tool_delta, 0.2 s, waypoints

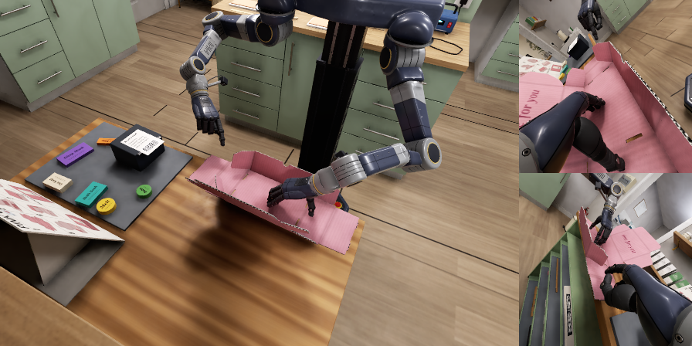R -139 696 806, -1 94 -34, 49 -29 -82, 0, tips 33 78 95, 29 111 121, 6 40 64, -10 38 59, -22 37 55. L 123 734 553, -6 100 -7, 92 3 -40, 96, tips 15 14 121, 21 -106 124, 4 -107 125, -13 -107 122, -28 -103 103. Base. Camera 1609, 3 73 68, 100 -4 0

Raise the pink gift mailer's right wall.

R499471497494493505500t500501500i500498501m500500500r500499500l501500501 L503501514499502502494t496493501i500500500m503508502r499501500l499499500 B500500500
